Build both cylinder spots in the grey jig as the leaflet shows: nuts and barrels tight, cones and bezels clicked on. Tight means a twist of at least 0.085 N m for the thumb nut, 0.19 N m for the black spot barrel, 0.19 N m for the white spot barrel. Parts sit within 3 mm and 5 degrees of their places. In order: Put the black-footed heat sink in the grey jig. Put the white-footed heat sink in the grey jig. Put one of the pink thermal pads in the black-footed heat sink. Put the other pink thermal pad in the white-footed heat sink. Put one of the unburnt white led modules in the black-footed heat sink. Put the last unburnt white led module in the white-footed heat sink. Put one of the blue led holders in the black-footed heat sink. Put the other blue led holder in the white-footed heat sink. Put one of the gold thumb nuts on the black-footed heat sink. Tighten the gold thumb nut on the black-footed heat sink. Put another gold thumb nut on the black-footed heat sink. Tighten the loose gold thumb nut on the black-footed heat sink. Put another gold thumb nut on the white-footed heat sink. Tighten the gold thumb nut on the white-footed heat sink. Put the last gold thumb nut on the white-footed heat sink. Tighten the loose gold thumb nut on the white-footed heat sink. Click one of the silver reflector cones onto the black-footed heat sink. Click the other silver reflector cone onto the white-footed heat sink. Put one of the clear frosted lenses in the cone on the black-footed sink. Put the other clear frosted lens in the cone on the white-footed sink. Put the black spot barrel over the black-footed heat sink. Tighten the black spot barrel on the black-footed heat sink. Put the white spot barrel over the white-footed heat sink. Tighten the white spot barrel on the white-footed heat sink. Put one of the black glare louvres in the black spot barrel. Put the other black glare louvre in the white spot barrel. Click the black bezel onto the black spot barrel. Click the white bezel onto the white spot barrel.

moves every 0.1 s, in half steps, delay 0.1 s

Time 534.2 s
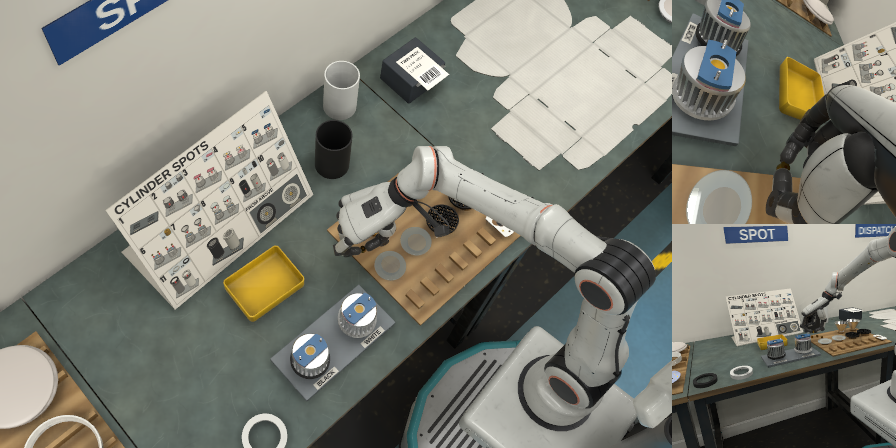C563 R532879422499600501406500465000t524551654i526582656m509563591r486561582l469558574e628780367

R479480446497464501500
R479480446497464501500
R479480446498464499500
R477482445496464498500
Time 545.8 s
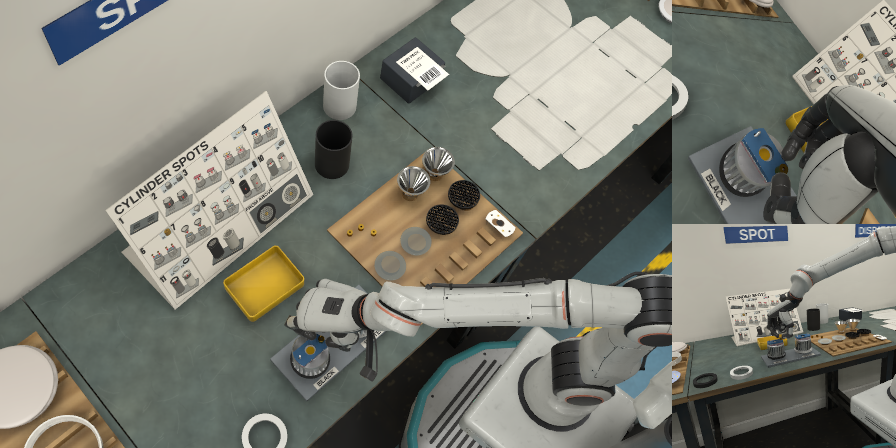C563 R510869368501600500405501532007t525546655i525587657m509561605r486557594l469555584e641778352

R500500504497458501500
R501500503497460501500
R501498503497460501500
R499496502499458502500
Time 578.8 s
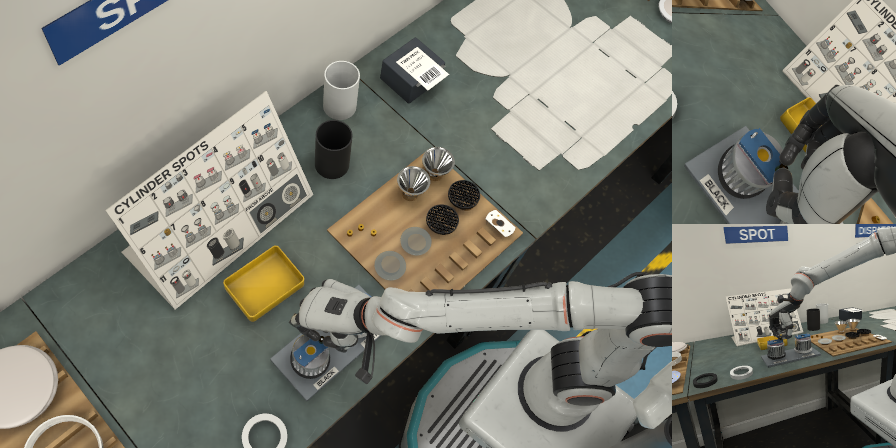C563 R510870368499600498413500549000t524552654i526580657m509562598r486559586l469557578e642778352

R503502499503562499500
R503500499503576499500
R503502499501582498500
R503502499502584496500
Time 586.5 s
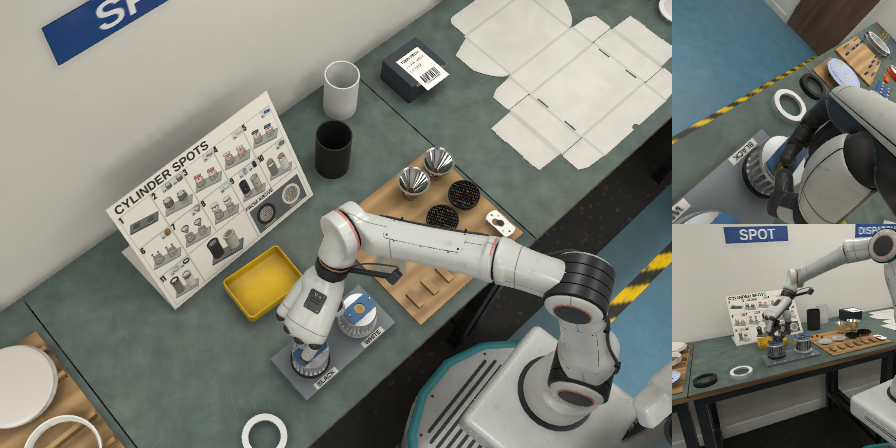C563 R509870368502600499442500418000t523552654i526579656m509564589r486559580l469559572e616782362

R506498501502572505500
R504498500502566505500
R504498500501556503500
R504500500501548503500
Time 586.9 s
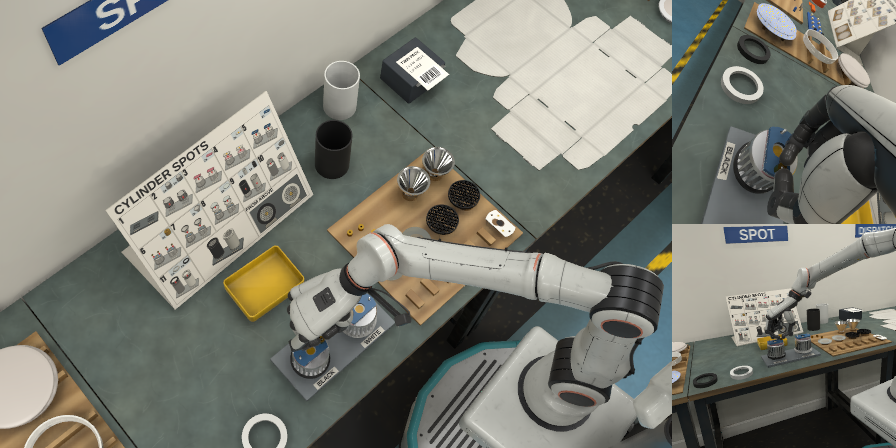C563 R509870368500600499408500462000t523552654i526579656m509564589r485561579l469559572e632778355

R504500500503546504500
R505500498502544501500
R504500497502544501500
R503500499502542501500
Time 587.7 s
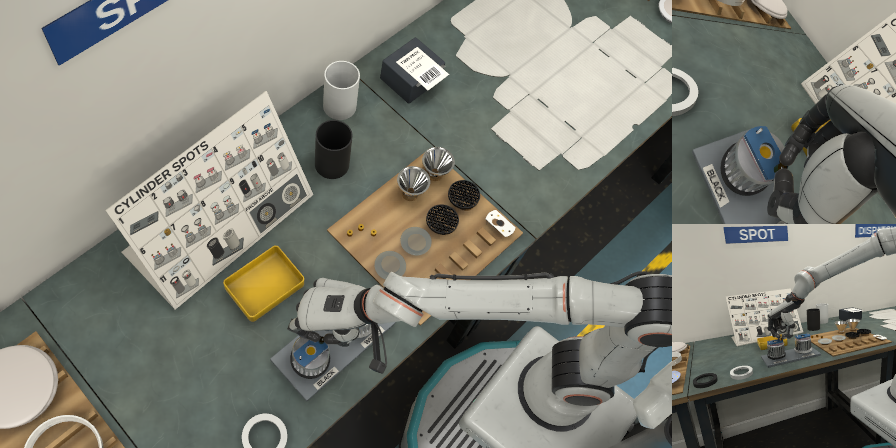C563 R510870368499600499404500529000t523552654i526579656m509564589r485561579l469559572e642778352

R501500498503546499500
R501500498503552499500
R501500498501566498500t503508497
R501500498501578498500
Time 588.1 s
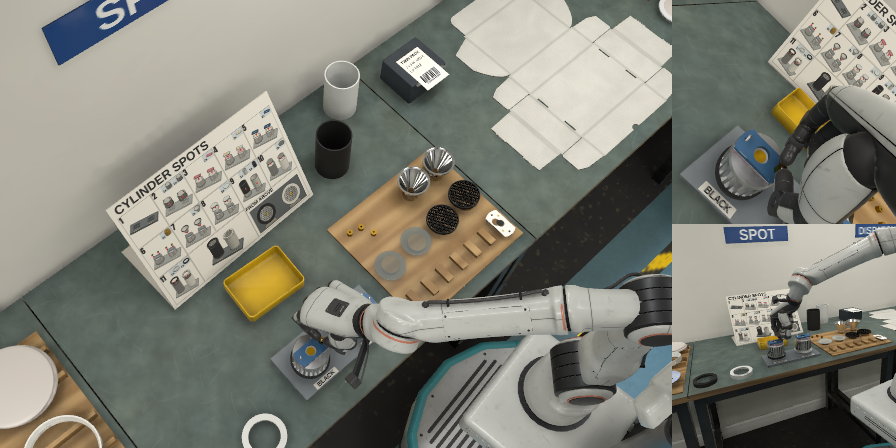C563 R511870368499600499421500562000t523552654i526579656m509564589r485561579l469559572e640778352

R501500498501582498500
R502500496501584498500
R500502496502584496500
R500502496500584496500t503509496i501492497
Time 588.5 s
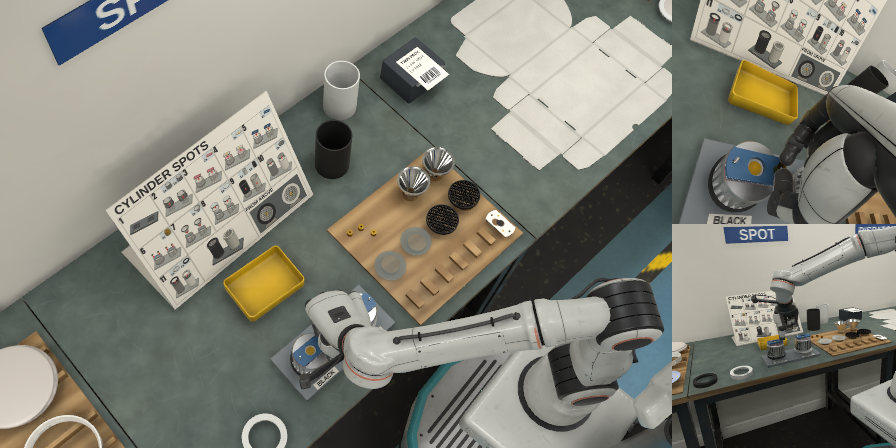C563 R511870368498600499472501596000t523552654i526579656m509564589r485561579l469559572e626779350

R500502496500586496500
R500502496499576497500
R501502498499542497500
Rt502506498i501495498
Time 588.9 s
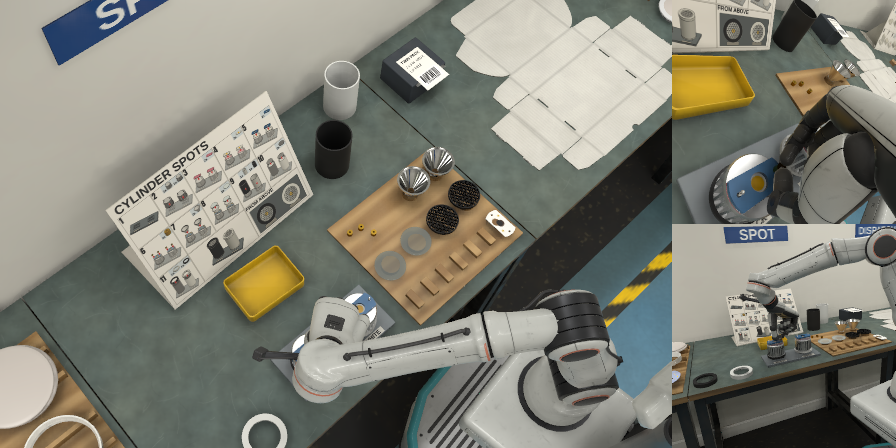C563 R511870367498600500533501594000t524552654i526579657m509564589r485561579l469559572e607785347

Rt500501499i500499499
R501502498t500499500i500501500
Rt500498500i500501500
Rt500497500i500502500
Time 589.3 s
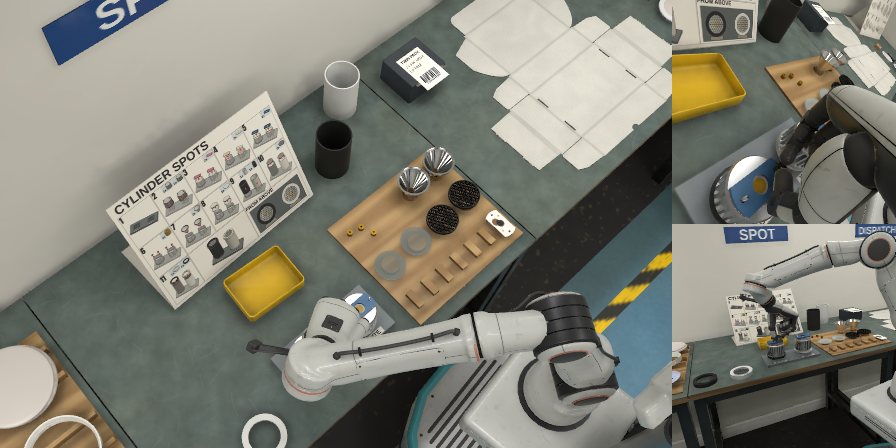C563 R511870367499600499538501593000t523552654i526581657m509564589r485561579l469559572e605786347

Rt500497500i500502500
Rt500495500i499506500m500499504r500499502l500499502
Rt501497501i499506500m500498509r501495505l501497507
Rm500498511r500497508l501498505
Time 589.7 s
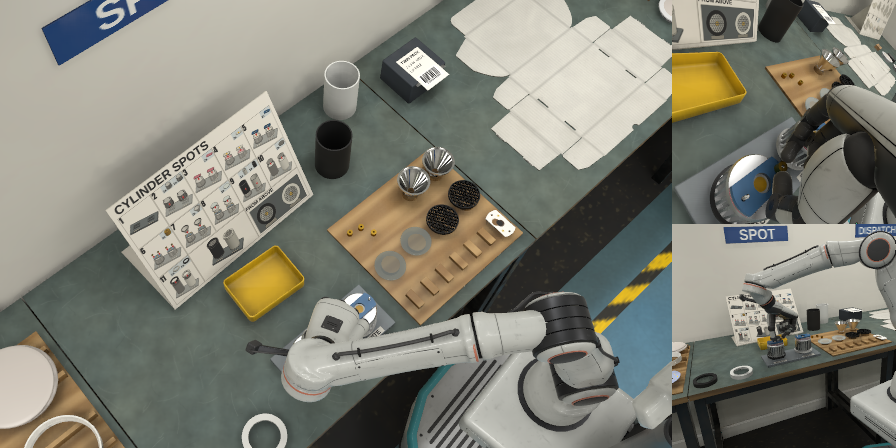C563 R511870367499600499538501593006t523547654i525585657m509563592r486560581l469558573e604786347

Ri500501500m500500508r500499505l502497505
Ri500499500m500500503r500500503l501499506
Rm499500503r500500503
Rm499500503r500500503l500501504
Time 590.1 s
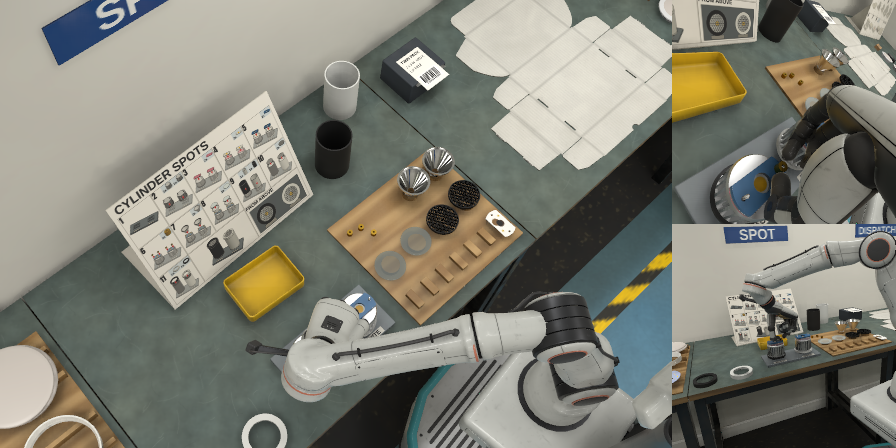C563 R511870367499600499538501593007t524546655i525588657m509562601r486557588l470555582e604786347

Rm500500503r500500503
Rm500500502r500500503
R502498501500496500500r500500503
R501494503501482498500
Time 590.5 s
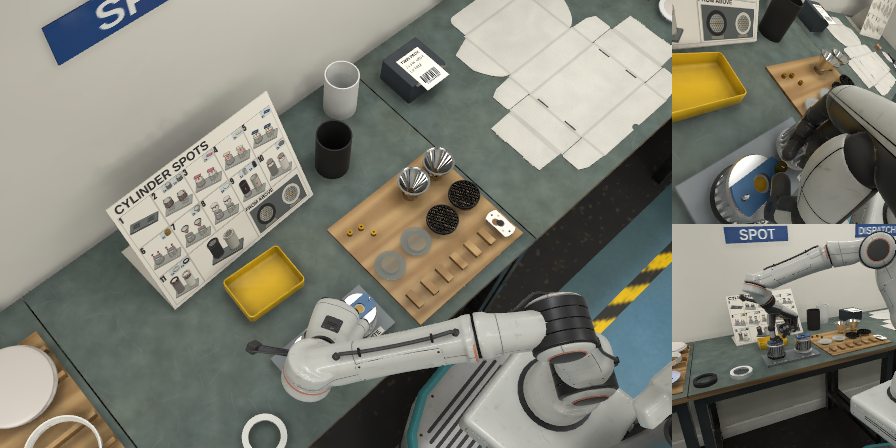C563 R511870367499600499537501593007t524546655i525588657m509561605r486557592l470556584e604786347

R501490503501462498500
R503492504500438500500
R503496504499420502500
R503496504499414502500
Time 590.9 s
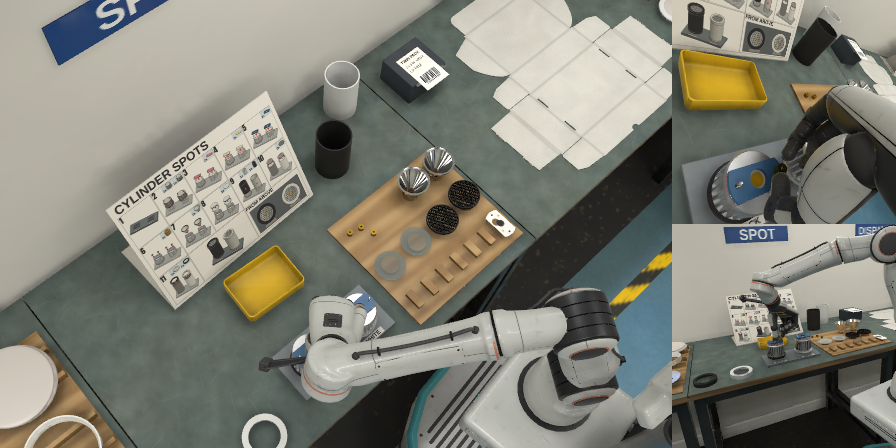C563 R511869368501600500502500600007t524546655i525588657m509561605r486557593l470556584e612783348

R502496501499414502500
R502496501498414504500
R501496503498418504500
R501494503498426504500
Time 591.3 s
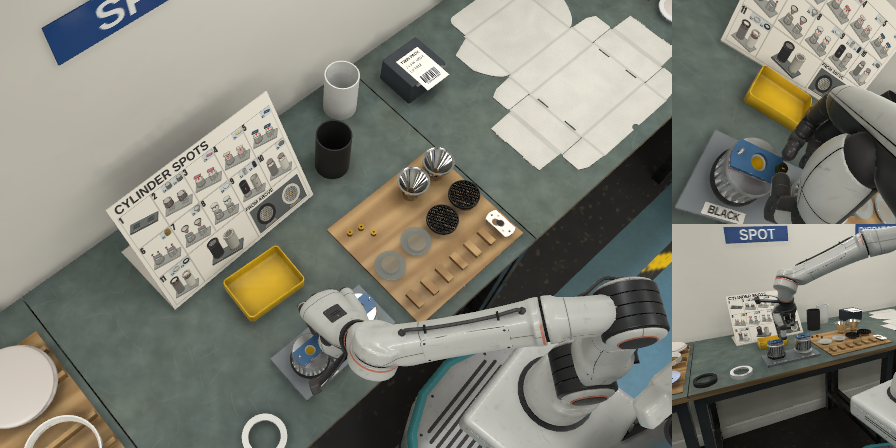C563 R510869368502600500440502580007t524546655i525588657m509561605r486557593l470556584e631778351

R501496503497436505500
R503496504497444505500
R500496504498452504500
R500496504498456504500
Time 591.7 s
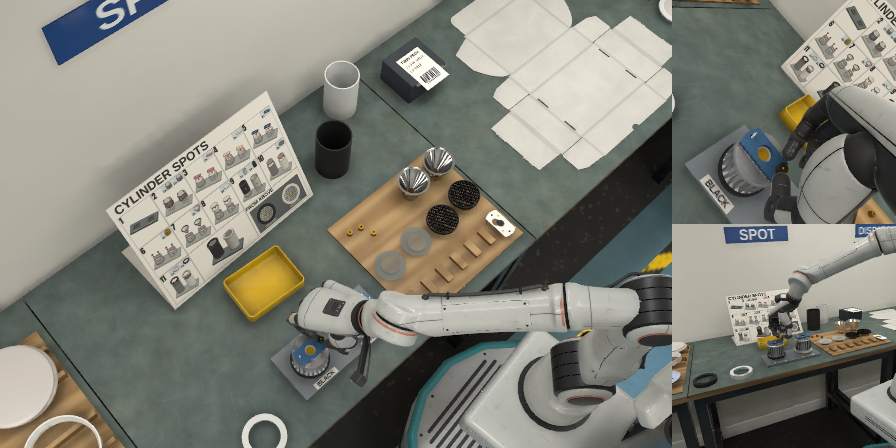C563 R510869368502600500410502543007t524546655i525588657m509561605r486557593l470556584e641778352

R501498503498458504500
R501498503499458502500
R500498504499458502500
R499498502497460501500
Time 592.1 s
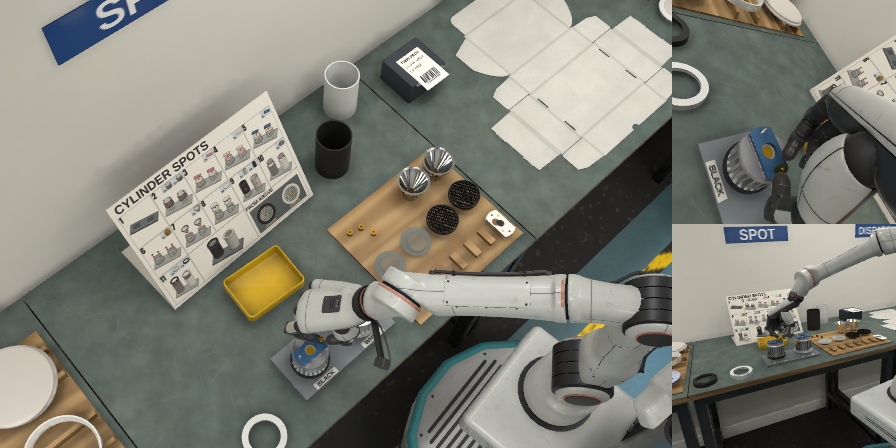C563 R510869368501600501401501511007t524546655i525588657m509561605r486557593l470556584e641778352

R499498502497458501500
R499498502497456501500
R501498503498452499500
R500496500497448501500
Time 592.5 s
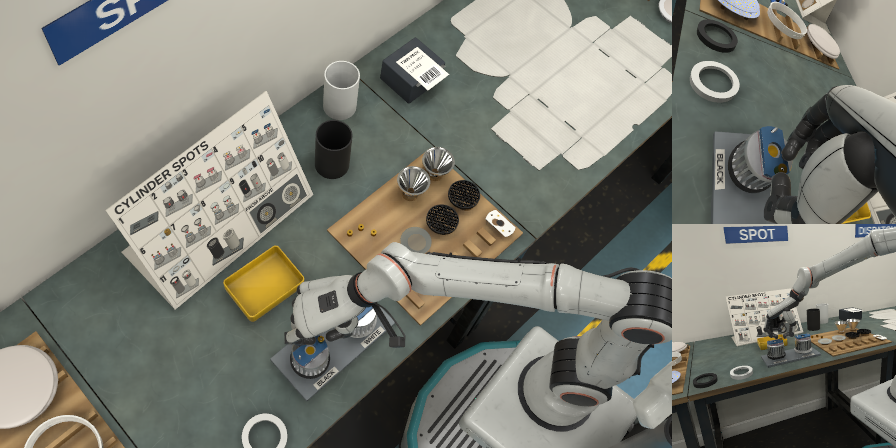C563 R509869368501600501402501478007t524546655i525588657m509561605r486557593l470556584e637778353

R498498499497446501500
R500500500496438498500
R500500500496428498500
R499500502496422498500
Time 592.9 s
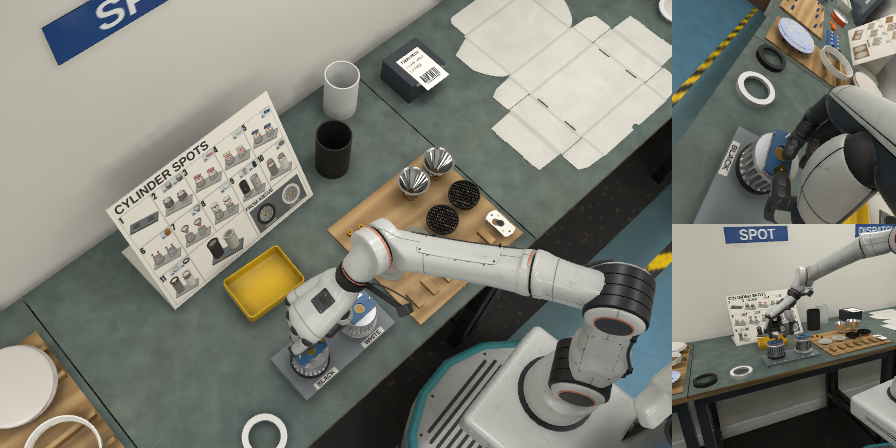C563 R509869368500600501422500437007t524546655i525588657m509561605r486557593l470556584e628779357

R500498500499418497500
R501500498499414497500
R499500497497412496500
R501502498497428496500
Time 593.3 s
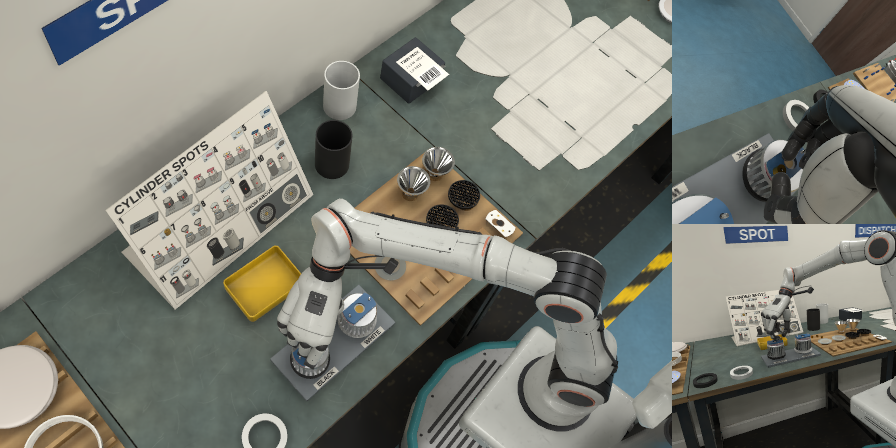C563 R509869367498600501475500403007t524546655i525588657m509561605r486557593l470556584e611784364

R501506498499454497500
R503506499499476497500t500505500i501495500
hold
Ri501494500
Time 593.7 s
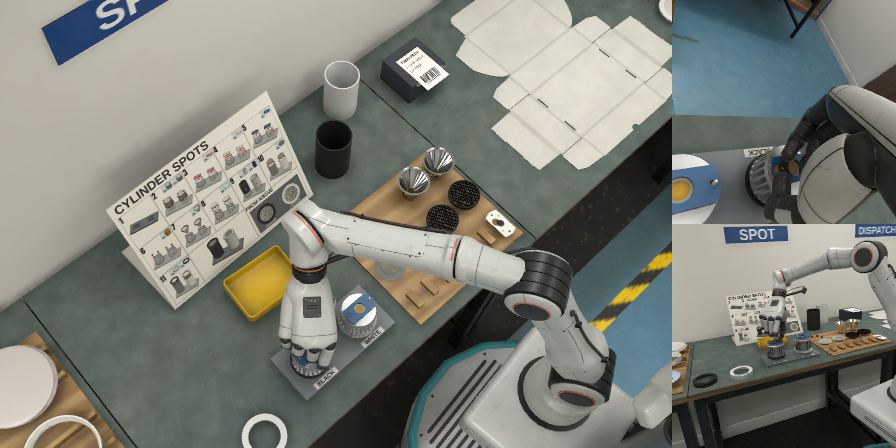C563 R508870367498600500506500400003t524549655i526585657m509561605r486557593l470556584e599790367

Rt500498500i500494500
Ri500494500
Rt500502498i500497498
Rt501510496i501494495m500500497r500501497l501500497
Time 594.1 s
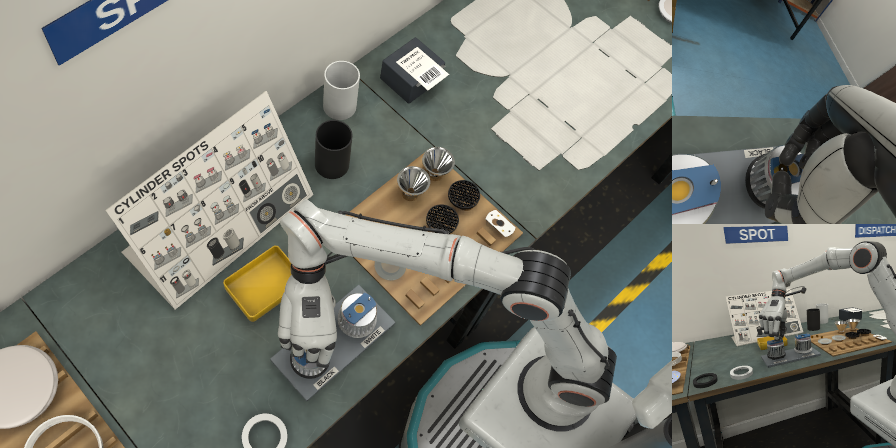C563 R508870367499600499505499400001t524548655i526580658m509561605r486557593l470556584e599790367

Rt502515494i502489493m500500495r500500496
Rt502514494i502488493r500500496l501501496
Rt502514494i503487493m500500495r500500496l501501496
Rt501512495i502488494m500500496r500500496
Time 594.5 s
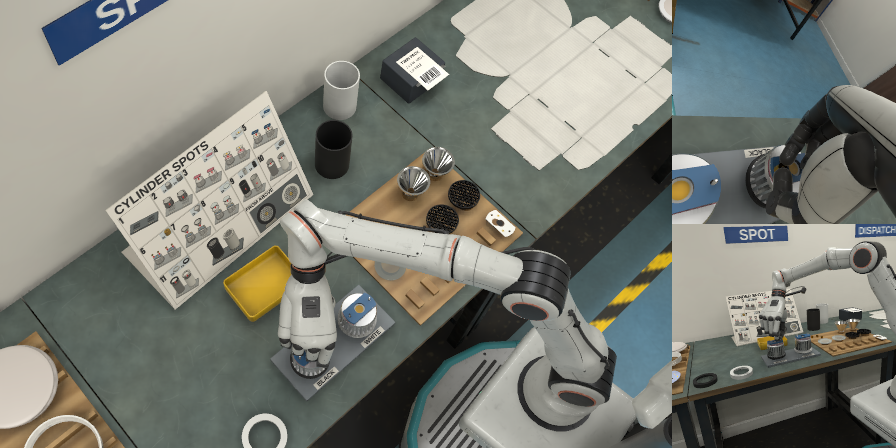C563 R508870367499600499505499400000t524552654i526579656m509561600r486557589l470557580e598790367

Rt501507497i501493497m500500496r500501496l500501497
Rt501505498i501494497m500500496r499501496l500501497
Rm500500496r499501496l500501497
R504500502500522500500t500505498m500500496r500501496l500501497
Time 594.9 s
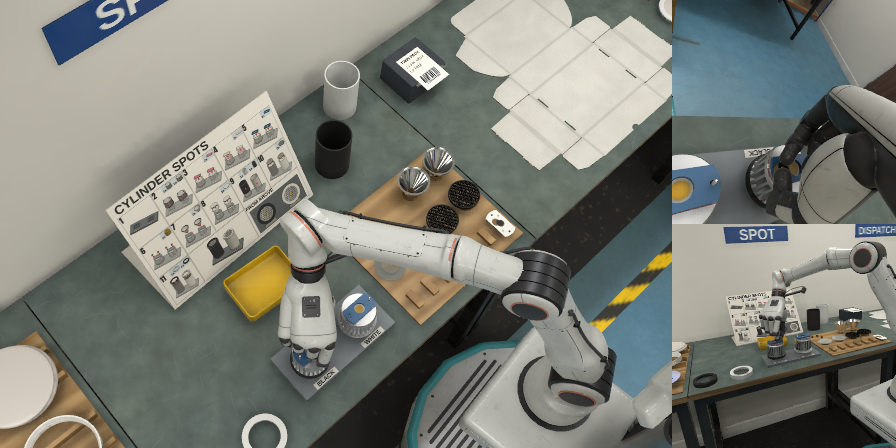C563 R508870367499600499505499400000t525552654i526579656m509562594r486558584l470558576e598790367

R504500502500556500500m500501496r500501497l500501497
R505498504499578502500t501507497i501492496r500502498
R505498504499586502500t501509496i501491495m500502498
R505498503501586503500t502510496i502490495r499502499
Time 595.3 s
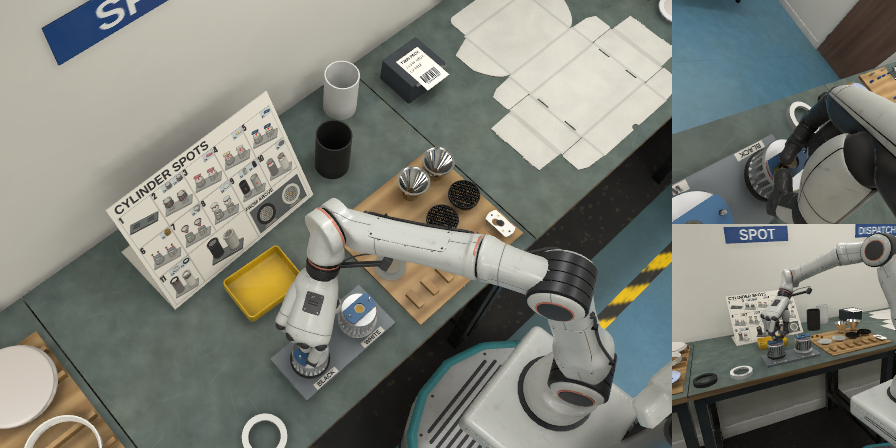C563 R509870368501600499463500407000t524552654i526579656m509563590r486559580l469559573e608786365

R505498503500586504500t502512495i502488494
R506498501500580504500t502513494i503487493
R506498501502572505500t502514494i503486493
R506498501503564504500
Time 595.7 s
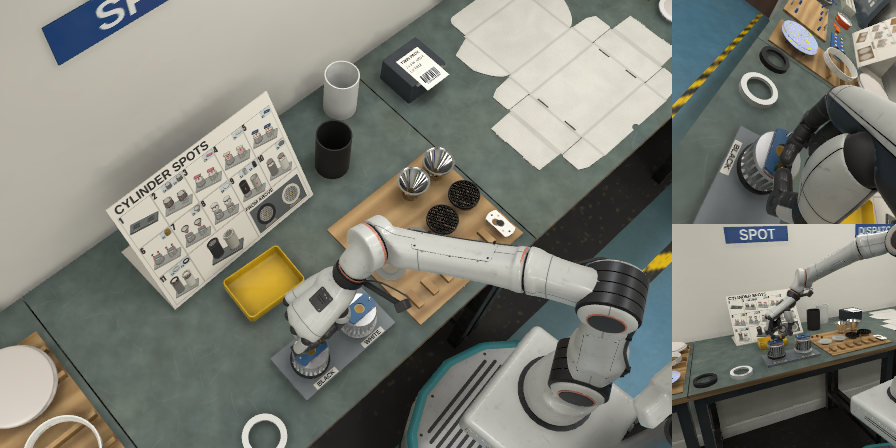C563 R509870368501600498416500446000t524552654i527579657m509564589r485561580l469559572e625779358

R504498500503556504500i502486492
R504500500503550504500
R504500500501544503500
R504500500502544501500
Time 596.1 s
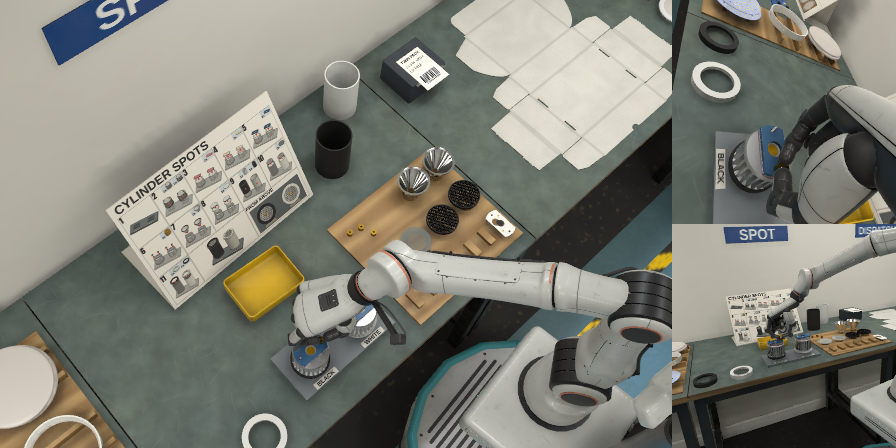C563 R509870368500600499401500485000t524552654i527579657m509564589r485561580l469559572e637778353

R503500499502544501500
R504500497502542501500
R504500497502540501500
R504500497500540500500
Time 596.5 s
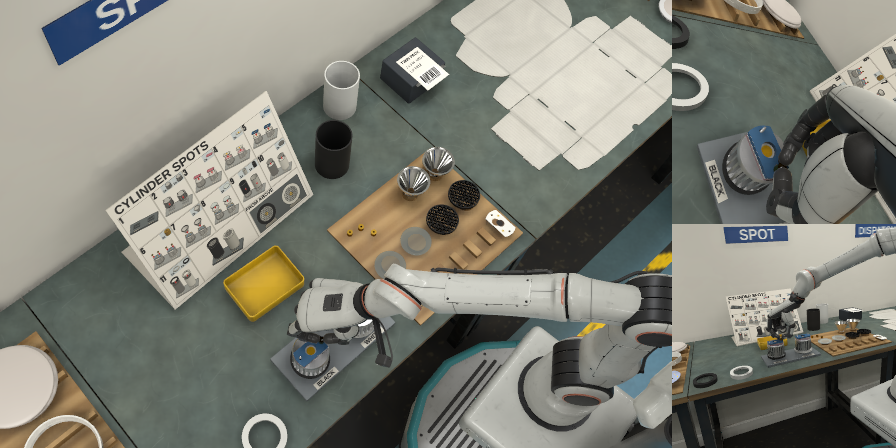C563 R510870368500600499402500518000t524552654i527579657m509564589r485561580l469559572e642778352

R503500499500544500500
R501500498503546499500
R501500498503546499500
R501500498501552498500
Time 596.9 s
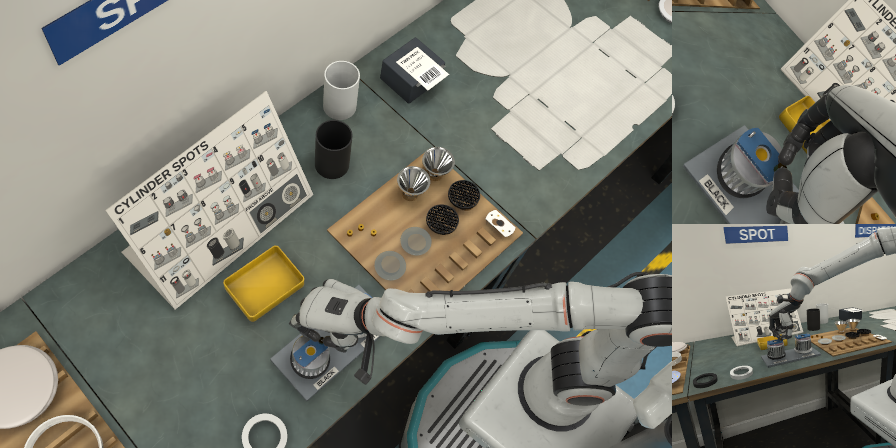C563 R510870368499600499414500550000t524552654i527579657m509564589r485561580l469559572e642778352

R503500499501568498500
R502500496501578498500
R502500496501582498500
R501500498501584498500
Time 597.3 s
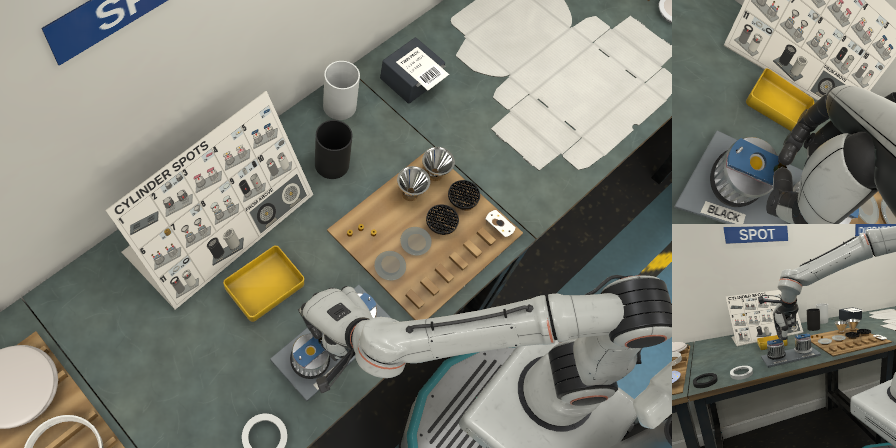C563 R511870368498600499451500587000t524552654i527579657m509564589r485561580l469559572e634778351

R499500497502584496500
R500500496500586496500
R500500496499586497500
R501500498499572497500
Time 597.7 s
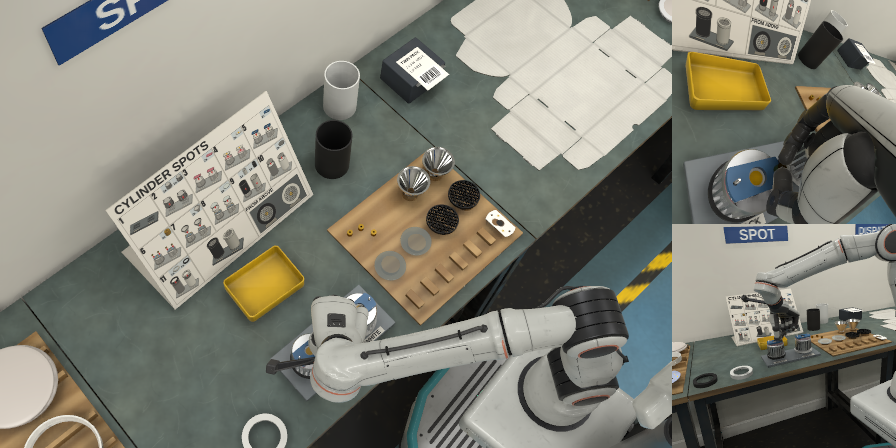C563 R511870367498600499514501599000t524552654i527579657m509564589r485561580l469559572e615782348

R501500498499538497500
R500500500499510497500t502508496i501491495
Rt500501499i500498499
Rt500499500i500501500
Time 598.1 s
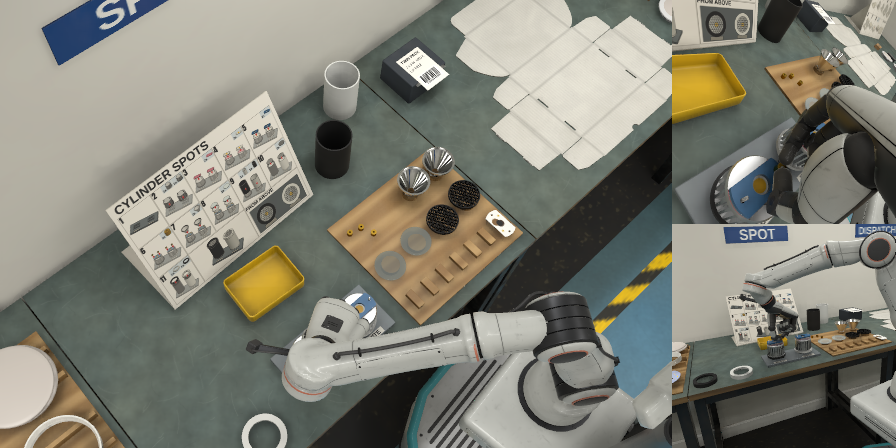C563 R511870367499600499538501592000t524552654i527580657m509564589r485561580l469559572e605786347

Rt500498500i500502500
Rt500498500i500502500
Rt500497500i500502499
Rt500496500i499506499m500499505r500499502l501498503
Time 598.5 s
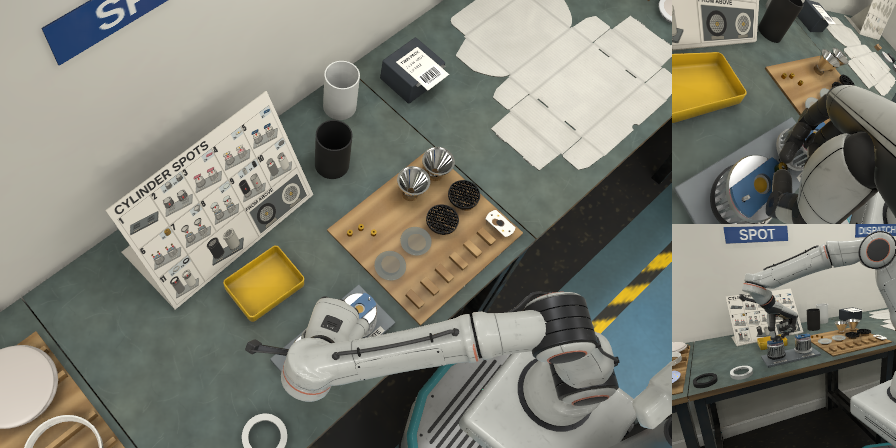C563 R511870367499600499538501593002t524550654i527583657m509564589r485561580l469559572e604786347

Ri498506499m500499508r501495505l501496504
Ri498503500m500499508r500498508l501498507
Rm500500509r500499505l500499504
Rm500499508r500500503l500500503
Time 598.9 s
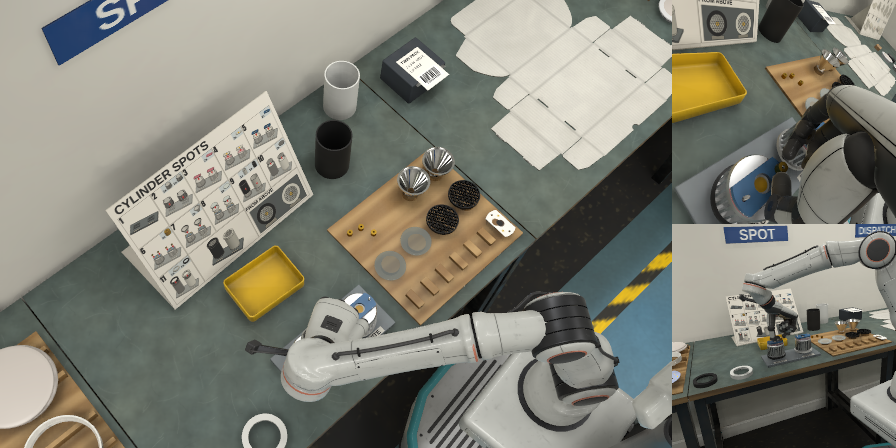C563 R511870367499600499538501593008t524546654i525588656m509562598r486557587l469556578e604786347

Ri500499500m500499505r500500503l500500502
Rm500500503r500500503l501500502
Rr500500503l501500502
Rr500500503l501500502
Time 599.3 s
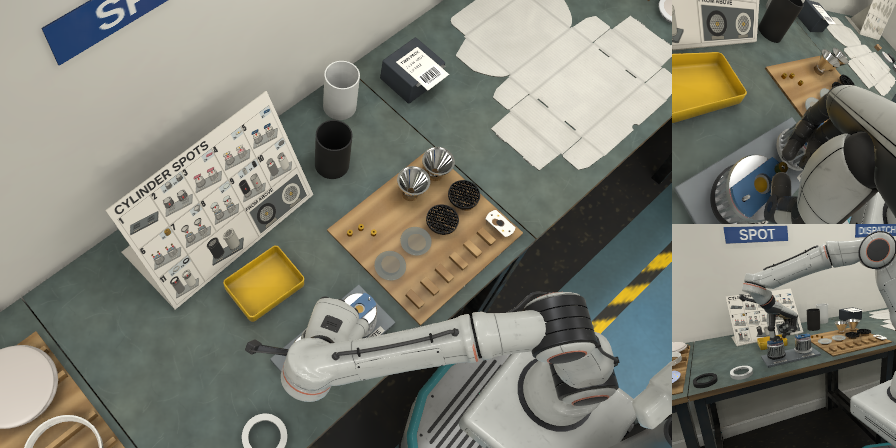C563 R511870367499600499538501593007t524546654i525588657m509562604r486557590l469556581e604786347

R502498501500494500500r500500503l500500503
R502494501501480498500
R504490502501460498500
R503492504500436500500
